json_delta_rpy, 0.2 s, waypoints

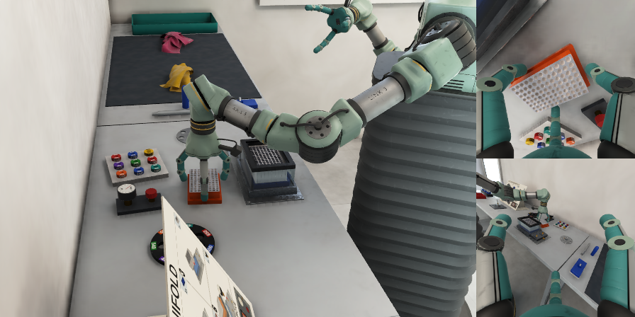R 396 -209 290, 38 92 -7, 87 -38 -30, 142, tips 0 -82 147, 71 41 147, -71 41 147. L 554 426 32, 0 0 -100, -41 91 0, 102, tips 0 60 147, 50 -29 147, -50 -29 147. Base. Camera 152 1350 683, 28 -82 -50, -94 -33 2

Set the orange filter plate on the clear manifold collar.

{"right": {"position": {"x": 0.2, "y": -0.1, "z": 0.0}}, "left": {"position": {"x": 0.3, "y": -0.1, "z": -2.8}, "rotation": {"roll": 0.0, "pitch": -0.1, "yaw": 0.0}, "grip": 0.75, "thumb": {"thumb_x": 0.0, "thumb_y": 1.5, "thumb_z": -0.3}, "index": {"index_x": 3.3, "index_y": -1.9, "index_z": 0.4}, "middle": {"middle_x": -2.7, "middle_y": -1.9, "middle_z": -0.7}}}
